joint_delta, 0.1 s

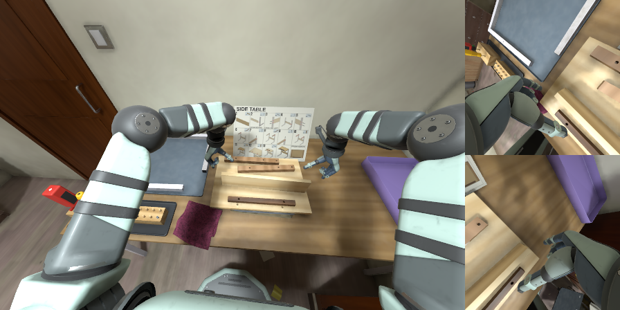R joints 130 13 10 82 39 -48 59, 543 -301 198, -11 49 -86, -9 -87 -49, 60, tips 13 -10 103, 13 88 104, 5 37 62, -9 34 56. L joints 116 2 46 67 71 -44 56, 553 80 203, -12 -50 -86, 6 -86 50, 59, tips 13 10 103, 13 -85 104, 5 -37 63, -8 -33 56. Torso joints 727. Base. Head 6 48. Camera 155 -14 719, 65 8 -75, 10 -100 -2

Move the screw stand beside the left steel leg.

R505501498500499499496501t500500500i500500500m500500500r500500500 L505503499507501497499501t500500500i500497499m500500500r500500500 B500500500
